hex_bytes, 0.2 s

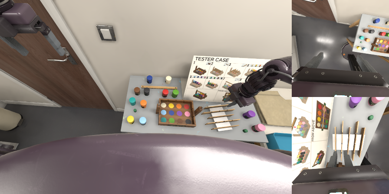R 461 585 270, 0 100 0, 23 0 -97, 20. L -333 256 302, 0 100 0, 100 0 0, 110. Base. Head 0 62. Camera 728, 0 88 47, 100 0 0

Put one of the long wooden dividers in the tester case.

86F83290F7F97F990ED0E800800800800800800000800800800800800
